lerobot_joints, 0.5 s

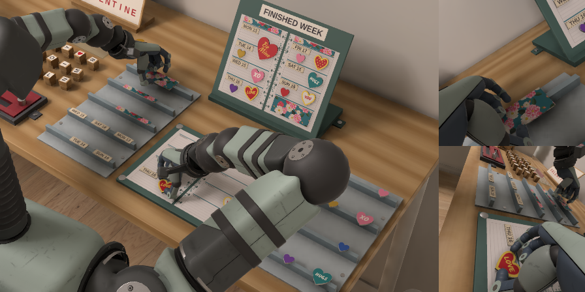R joints 125 33 46 120 14 -6 -42, 415 -16 2, -28 25 -93, 68 74 0, 18, tips 13 16 91, 14 57 92, 6 37 57, -8 35 51. L joints 110 26 49 63 23 -21 -34, 688 160 13, -5 -37 -93, -99 13 0, 25, tips 13 -13 91, 14 -65 92, 5 -36 62, -8 -34 55. Torso joints 548. Base. Camera -338 -545 1011, 63 34 -70, 47 -88 0
{"right_j1.pos": 125.2, "right_j2.pos": 33.4, "right_j3.pos": 46.3, "right_j4.pos": 120.3, "right_j5.pos": 14.4, "right_j6.pos": -6.4, "right_j7.pos": -42.3, "right_grip.pos": 22, "right_thumb_x.pos": 13.4, "right_thumb_y.pos": 16.2, "right_thumb_z.pos": 91.1, "right_index_x.pos": 14.2, "right_index_y.pos": 56.9, "right_index_z.pos": 91.6, "right_middle_x.pos": 5.5, "right_middle_y.pos": 36.5, "right_middle_z.pos": 57.3, "right_ring_x.pos": -8.3, "right_ring_y.pos": 35.0, "right_ring_z.pos": 51.1, "left_j1.pos": 110.3, "left_j2.pos": 26.5, "left_j3.pos": 48.6, "left_j4.pos": 62.8, "left_j5.pos": 22.9, "left_j6.pos": -20.8, "left_j7.pos": -33.6, "left_grip.pos": 31, "left_thumb_x.pos": 13.4, "left_thumb_y.pos": -13.4, "left_thumb_z.pos": 90.5, "left_index_x.pos": 13.6, "left_index_y.pos": -65.4, "left_index_z.pos": 91.7, "left_middle_x.pos": 5.4, "left_middle_y.pos": -36.3, "left_middle_z.pos": 62.0, "left_ring_x.pos": -8.3, "left_ring_y.pos": -33.7, "left_ring_z.pos": 55.3, "t1.pos": 548.4, "forward.pos": 0.0, "left.pos": 0.0, "turn_left.pos": 0.0}

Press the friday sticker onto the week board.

{"right_j1.pos": 125.0, "right_j2.pos": 33.3, "right_j3.pos": 46.2, "right_j4.pos": 120.0, "right_j5.pos": 14.2, "right_j6.pos": -7.0, "right_j7.pos": -42.8, "right_grip.pos": 24, "right_thumb_x.pos": 13.4, "right_thumb_y.pos": 15.2, "right_thumb_z.pos": 91.1, "right_index_x.pos": 14.2, "right_index_y.pos": 57.9, "right_index_z.pos": 91.6, "right_middle_x.pos": 5.5, "right_middle_y.pos": 36.5, "right_middle_z.pos": 58.0, "right_ring_x.pos": -8.3, "right_ring_y.pos": 35.0, "right_ring_z.pos": 51.0, "left_j1.pos": 110.2, "left_j2.pos": 26.4, "left_j3.pos": 48.5, "left_j4.pos": 62.6, "left_j5.pos": 22.9, "left_j6.pos": -20.9, "left_j7.pos": -33.6, "left_grip.pos": 21, "left_thumb_x.pos": 13.4, "left_thumb_y.pos": -18.4, "left_thumb_z.pos": 90.5, "left_index_x.pos": 13.6, "left_index_y.pos": -59.2, "left_index_z.pos": 91.7, "left_middle_x.pos": 5.4, "left_middle_y.pos": -36.3, "left_middle_z.pos": 62.1, "left_ring_x.pos": -8.3, "left_ring_y.pos": -33.8, "left_ring_z.pos": 54.7, "t1.pos": 548.3, "forward.pos": 0.2, "left.pos": 0.2, "turn_left.pos": 0.0}
